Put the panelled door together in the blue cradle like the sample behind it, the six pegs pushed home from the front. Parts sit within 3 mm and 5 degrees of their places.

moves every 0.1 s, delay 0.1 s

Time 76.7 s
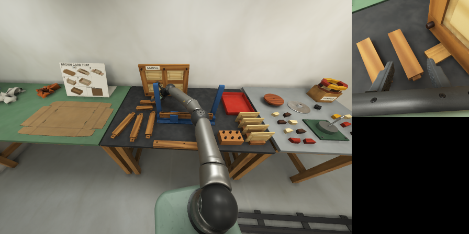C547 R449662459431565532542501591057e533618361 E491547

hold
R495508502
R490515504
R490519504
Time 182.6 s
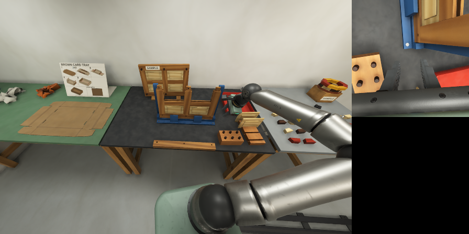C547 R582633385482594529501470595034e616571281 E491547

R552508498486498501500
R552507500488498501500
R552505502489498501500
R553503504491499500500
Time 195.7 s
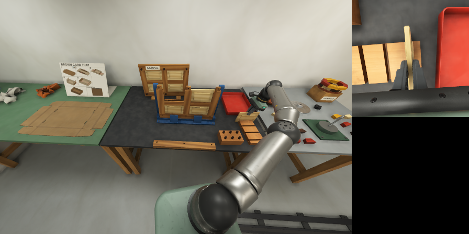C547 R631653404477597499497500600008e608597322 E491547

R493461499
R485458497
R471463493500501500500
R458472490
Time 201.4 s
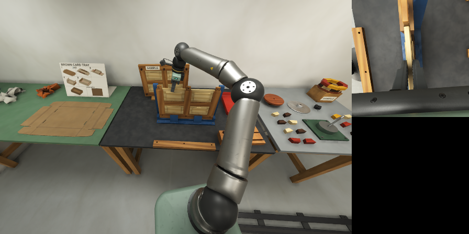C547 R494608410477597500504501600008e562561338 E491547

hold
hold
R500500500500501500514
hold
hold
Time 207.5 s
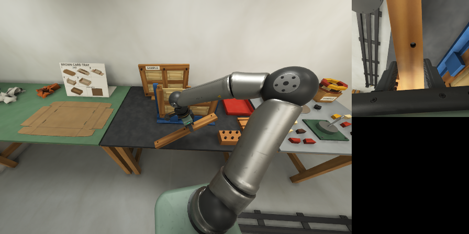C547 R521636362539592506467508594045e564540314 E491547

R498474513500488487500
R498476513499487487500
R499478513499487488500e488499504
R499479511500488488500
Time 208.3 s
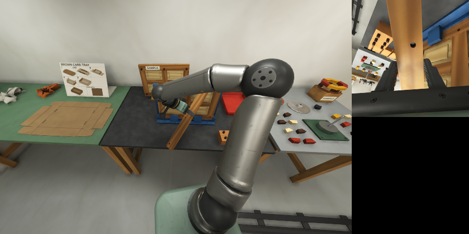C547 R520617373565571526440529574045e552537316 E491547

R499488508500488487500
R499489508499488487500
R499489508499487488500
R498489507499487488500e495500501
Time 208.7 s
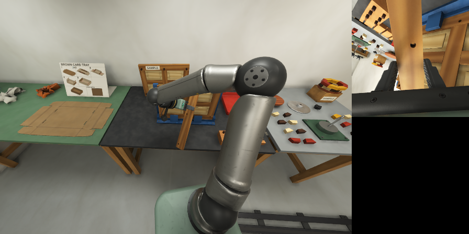C547 R520612377572558539433542561045e547536315 E491547

R498490507500488487500
R498491508500488487500
R498489507499487487500
R498489507499487488500
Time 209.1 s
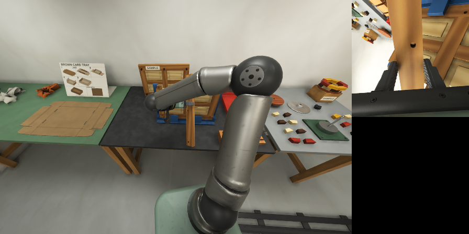C547 R519608380573543553432556547045e545535315 E491547

R498490507499488488500
R497490507499488487500
R497489508500488487500
R497490507500487488500e500497494
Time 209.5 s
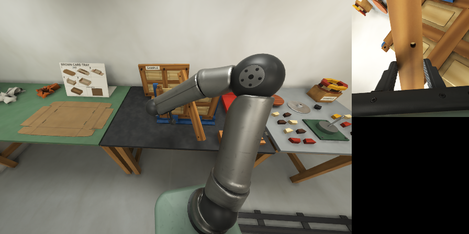C547 R518603384568530567437570534045e543533312 E491547

R496490507499487488500
R497490507499488487500
R497490507499488487500
R496490507500488487500
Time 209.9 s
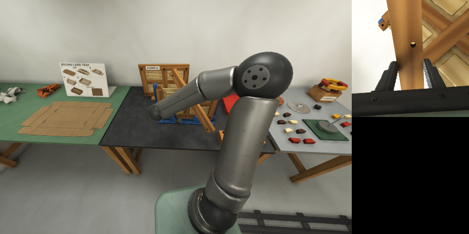C547 R517600387560520578445580522045e544531309 E491547

R496490507500487487500
R496491507499487487500
R496490506499488488500e502494486
R495491506499488488500e502495486
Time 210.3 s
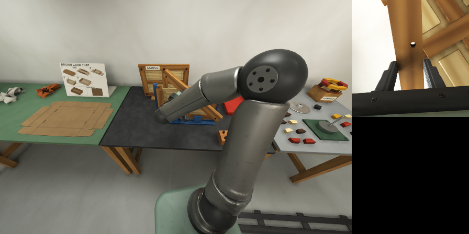C547 R515596390546510588458590512045e543528303 E491547

R496491507500488487500
R495491506500487487500
R495491506499487487500
R496491506499488487500
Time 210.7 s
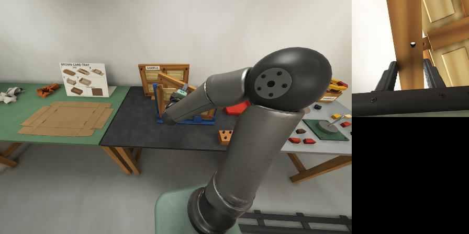C547 R512591393526503597478597503045e542525293 E491547

R495491506500488488500
R495492505500488488500
R497493504500491490500
R498495503500493492500
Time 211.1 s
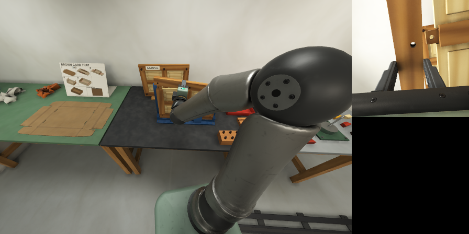C547 R510588396509500600495600500045e539522285 E491547

R498496502500495495500
R499497501500498497500
hold
hold
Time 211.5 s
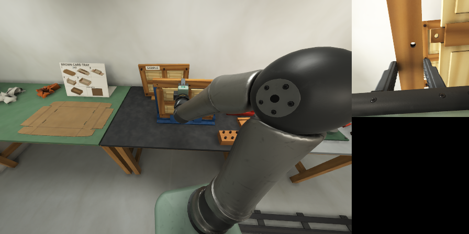C547 R510587396504500600500600500045e538522283 E491547

hold
R500499514501499500500
R501501527e529511533
R503505527e527513533
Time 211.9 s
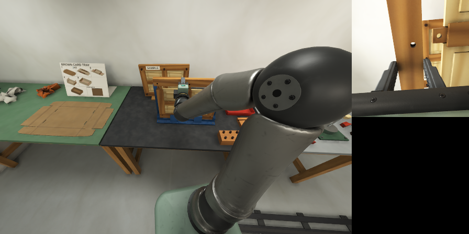C547 R510587402504500600500600500045e544524290 E491547

R500506517e518511526
R499509509e512508520
R500513504e509507516
R500512500e507506513
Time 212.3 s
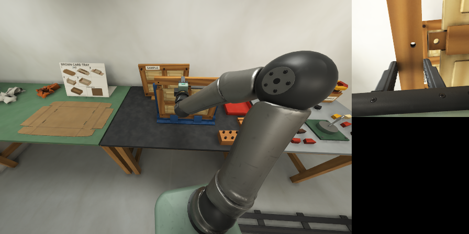C547 R510591408504500600500600500045e551529300 E491547

R500511499e506506511
R501511499e506506511
R500511500e505506512
R499511500e504506512
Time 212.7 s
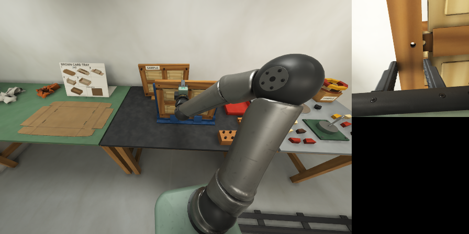C547 R510596407504500600500600500045e553531304 E491547

R500511500e504506511
Re503504507
hold
hold
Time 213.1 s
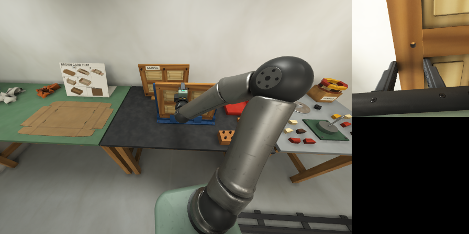C547 R510600408504500600500600500045e554533309 E491547

R500500500500500500510
R500500500500500500506
R500501497
R501501486500501501500
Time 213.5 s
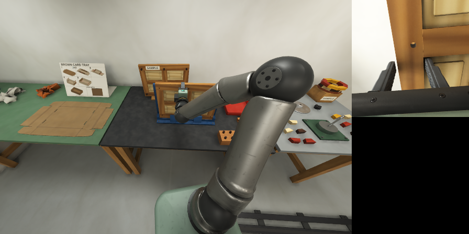C547 R510600407504500600500600500051e554533309 E491547

R503500475500502503500
R509501478501505508500
R517504488502509513500e506504504
R521505494503511515500
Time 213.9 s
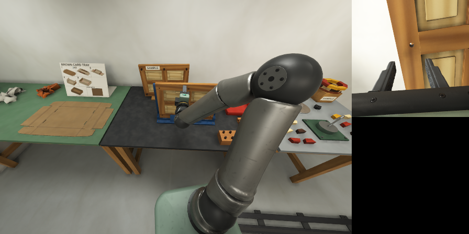C547 R514601399512499599488599502051e553531305 E491547

R521505495503511515477
R519505495503510515500
R520505496503510515500
R520505495503510515500e510506507
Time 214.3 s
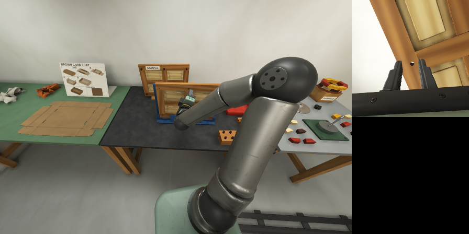C547 R523603396528499596466594511028e556534309 E491547

R520505495502511515500e511506506
R520505495502511515500
R520505495503510515500
R520505495503510515500
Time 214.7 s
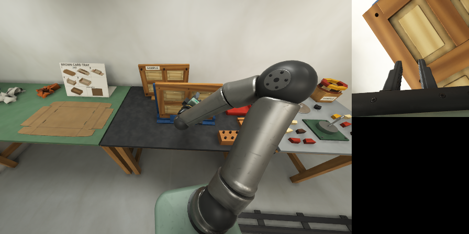C547 R532605394542504590448583521028e561536311 E491547

R520506495503511515500e511505501
R519506495503511515500e512506502
R519506494503511515500e512505501
R519506493504511514500e511505501
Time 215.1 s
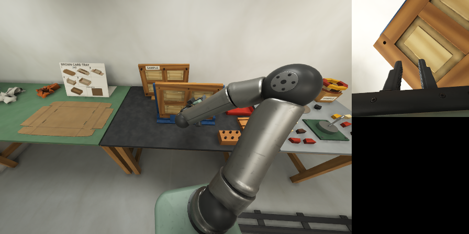C547 R540607392554510584436569533028e564538311 E491547

R519507494504511514500e511505501
R518507494504511514500e511506501
R518507493505512513500e511507502
R518507493505513513500e510507502
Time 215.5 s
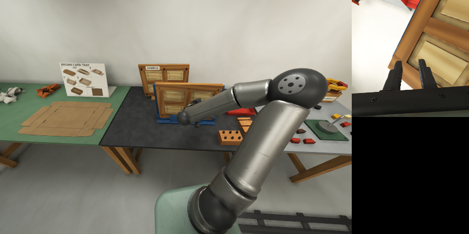C547 R549611389566519573429549551028e570541312 E491547

R518507492505513512500e511507502
R518508492506513512500e506503501
R517508492506513512500e497496497
R516508492506513511500e498497497
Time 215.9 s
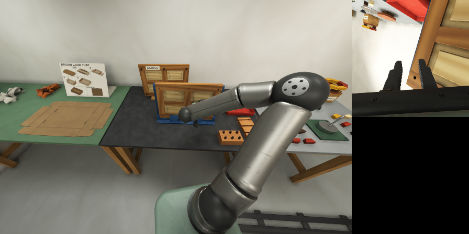C547 R557614385575527561434531568028e573542311 E491547

R516508491506513511500
R517509491506514511500
R516508491506514511500
R515509492506513511500
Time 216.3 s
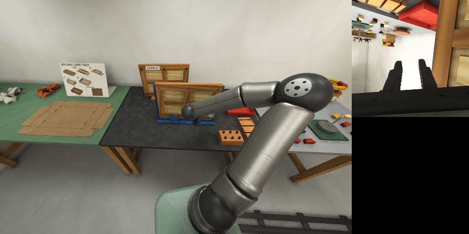C547 R565618381581535547446513583028e576543311 E491547

R516509492506513511500e514507497
R515509492506513511500e515508497
R515509492506514511500e514507496
R514508491506514511500e512506495
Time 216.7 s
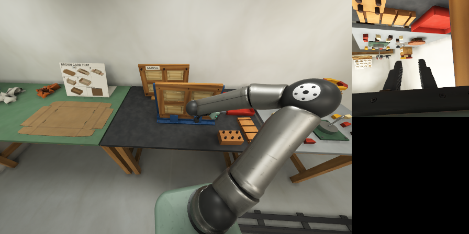C547 R571622378582545534464497593028e582546309 E491547

R514509491506514510500e512505495
R514509492506515509500e511506497
R513508493506515509500e511507497
R512508492506515509500
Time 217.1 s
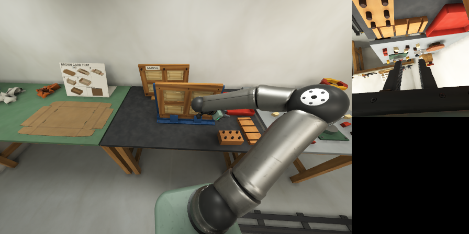C547 R578626374581555520487484598028e587549307 E491547

R512509492505515508500
R511509492505516507500
R511508492505516507500e498496496
R510508492505516507500e497494496
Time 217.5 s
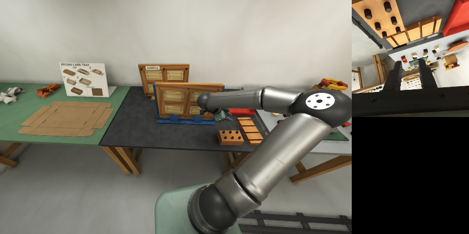C547 R583630370577564505514476596028e589550306 E491547

R509508493505517507500
R510509493504517507500
R510508493504517506500
R509508493505516506500
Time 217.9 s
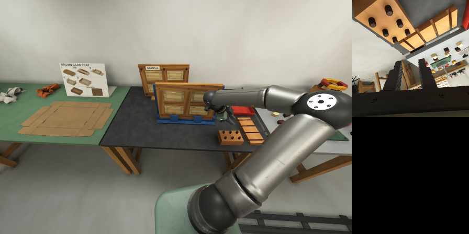C547 R587634367569572490541472587028e591551305 E491547

R509509493505516507500e511508494
R509508493505517507500e512509494
R508508494504517506500e510507495
R508508494504517506500e510507495
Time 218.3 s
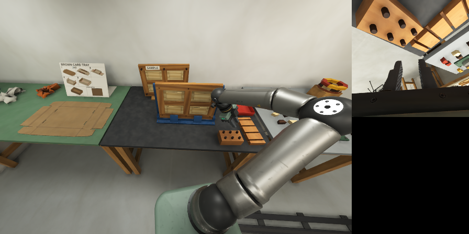C547 R591637364558579479565472571028e596554303 E491547

R508508494504517506500
R508507495503517506500
R507507496502517505500
R507507496502517505500
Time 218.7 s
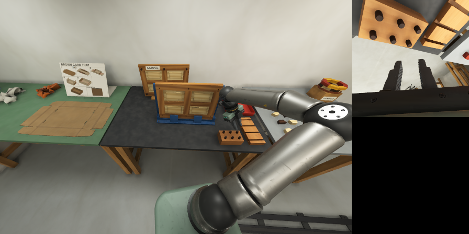C547 R594641362543585470583475549028e600557301 E491547

R507506496502517505500
R507505497501518505500e510511498
R506506497500518505500
R506506498500518505500
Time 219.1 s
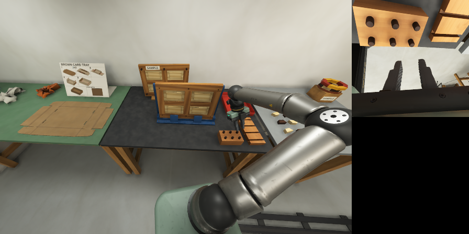C547 R597643360527588461595482524028e603561300 E491547

R505505498499518504500
R505504499499517504500
R505504499499517505500
R506505499499518505500
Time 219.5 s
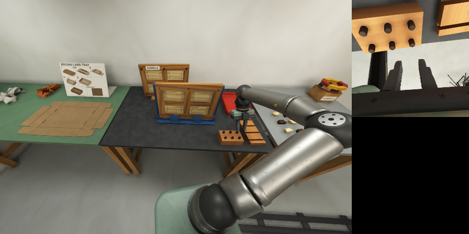C547 R600645360509589455599489497028e606565301 E491547

R506505500499518504500e509512498
R505504500499518504500
R505504499499518505500
R505505499499518505500
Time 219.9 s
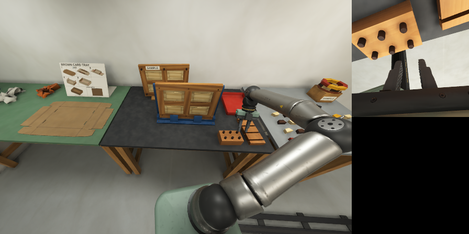C547 R602647360492588454596494473028e609569300 E491547

R505505500499517504500
R504504501499515503500
R504503501500513503500
R502501500500507502500
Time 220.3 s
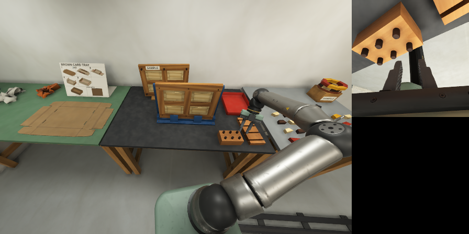C547 R604649360474587457585500448028e612573298 E491547

R501500500500502501500
hold
hold
R497509497
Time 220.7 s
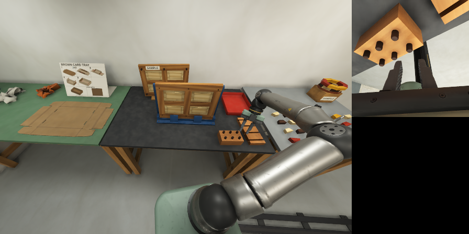C547 R604649360472586458584501446028e612574298 E491547

R495518494500500499500
R496520495
R498519497e505510500
R499518498e506512499
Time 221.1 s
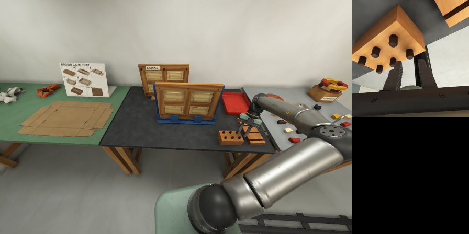C547 R603657358473587458584500446028e614576297 E491547

R499515498e504509500
R499509499e501503501
Re500501501
R500500500
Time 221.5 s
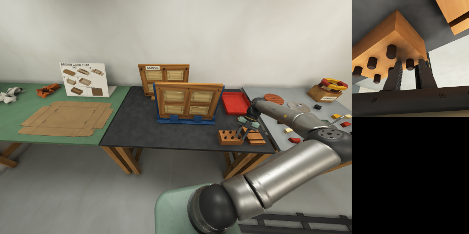C547 R602662357473587458584500446028e615579297 E491547

R500500500500500500472
hold
hold
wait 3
R500485500
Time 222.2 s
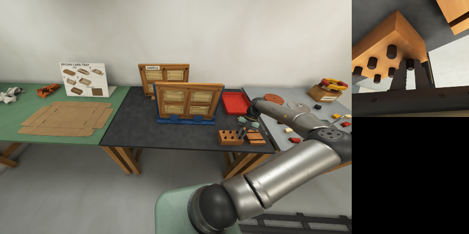C547 R602662357473587458584500446013e615579297 E491547

R500470500
R500462500
R497463500501500500500
R479472503506498498500
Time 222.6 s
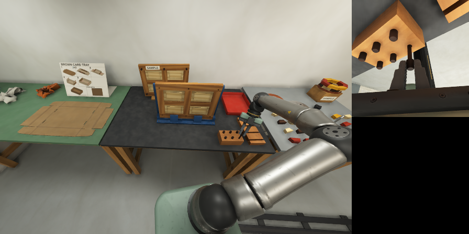C547 R602648357473587458584500446013e611570295 E491547

R459484506512496496500e490475485
R449492508515496495500e490477484
R449497508516496495500
R449500509517496495500
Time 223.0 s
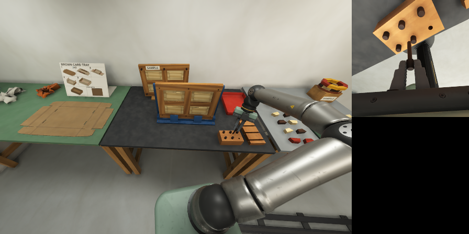C547 R584642360481595474587504451013e606559289 E491547

R451502510518495495500
R456504511518495495500
R460506512517495496500e487485498
R465507512517496495500e486486501
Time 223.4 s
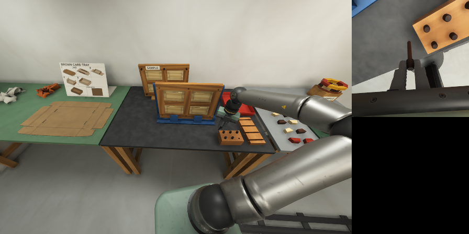C547 R564643364490600499591508460013e599550287 E491547

R468509513518496495500e481483503
R470510513518495495500e476480506
R474511513518495494500e470478509
R476512513518495494500
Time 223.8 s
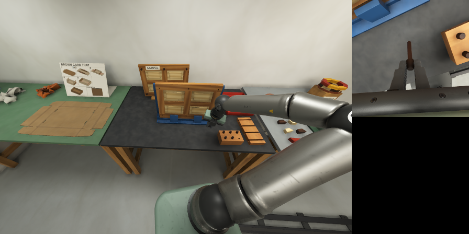C547 R551647369497598522594510468013e592544289 E491547

R476512514517495495500
R478511512516496495500e465486518
R480510510515496495500e487501521
R480510511515496495500e511518527
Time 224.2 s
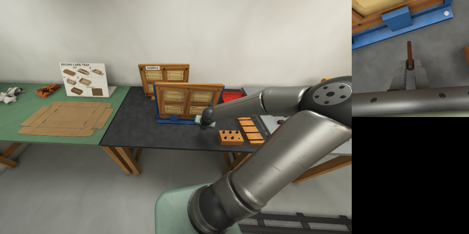C547 R541652375502589546597509477013e576536296 E491547

R478510514517496495500e524532535
R476510515518495495500e521539542
R475509514518495495500
R475510513518495494500
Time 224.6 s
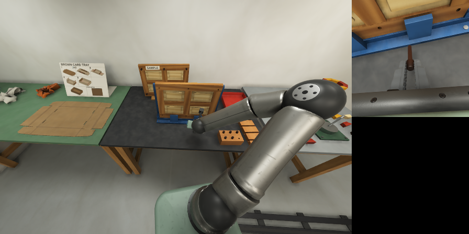C547 R529658381505572569599506487013e583552316 E491547

R475510512518495494500
R480508513515496496500
R488505515510498497500
R495502513505499498500
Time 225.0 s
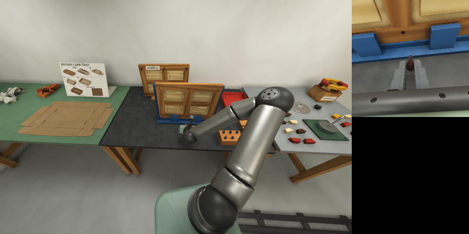C547 R520661386504555584600501494013e581565330 E491547

R497501508502499499500
R499500504
R499500502501500500500
R500500500
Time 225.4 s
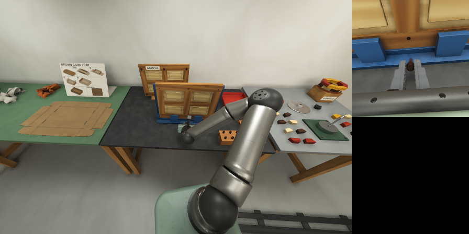C547 R518662390504550586600499495013e579568334 E491547

hold
hold
R494492498503500500500
R483478496507500500500
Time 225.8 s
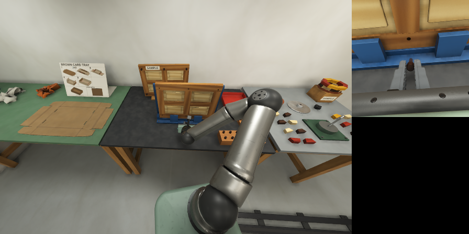C547 R518662390504549587600500495013e578568335 E491547

R474466494512500499500
R469459493515500499500
R466455493516500499500
R466453495516500499500
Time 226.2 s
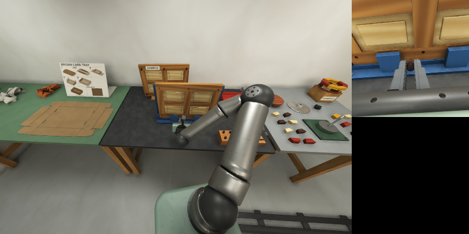C547 R508648387504535594600500496013e570565337 E491547

R466453497517500499500
R466454498517500499500
R466454501516500499500
R466453504517500500500
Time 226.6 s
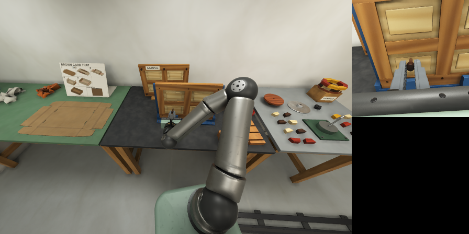C547 R491625386505508600600499496013e552558339 E491547

R466455505517500500500
R468456506516500499500
R476466509512500499500
R486480512507500500500
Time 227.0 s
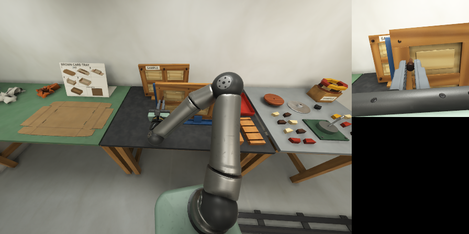C547 R478607388505486599600500495013e542555339 E491547

R494491511503500500500
R497495507502499499500
R499498504
R500500502500500500500
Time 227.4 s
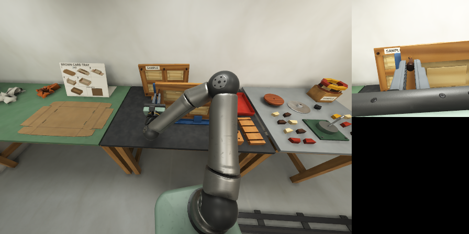C547 R473601392504478597600499495013e539554338 E491547

hold
hold
hold
R500500502
R500500504
